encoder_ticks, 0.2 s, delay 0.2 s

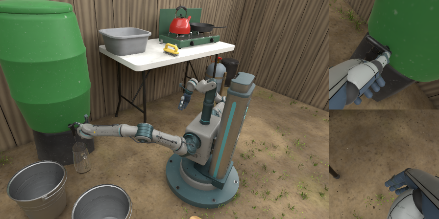R joints 130 96 86 133 66 127 -111, 356 -250 358, 0 70 -72, 40 -66 -64, 93, tips 15 -10 122, 21 103 119, 4 105 123, -13 105 119, -28 101 98. L joints 135 39 5 57 38 -52 34, 717 388 368, 34 -85 -40, -77 -50 40, 0, tips 64 -96 80, 22 -69 105, 5 -72 111, -12 -67 106, -30 -60 93. Torso joints 40. Camera -266 1083 1205, 43 -74 -51, -85 -53 6
3530,3146,3022,3567,2793,3492,787,93,15,-10,122,21,103,119,4,105,123,-13,105,119,-28,101,98,3590,2488,2100,2694,2485,1453,2432,0,64,-96,80,22,-69,105,5,-72,111,-12,-67,106,-30,-60,93,40

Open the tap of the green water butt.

3530,3146,3021,3566,2794,3491,787,93,15,-10,122,21,103,119,4,105,123,-13,105,119,-28,101,98,3696,2549,2056,2855,2453,1601,2323,0,64,-96,80,22,-69,105,5,-72,111,-12,-67,106,-30,-60,92,40
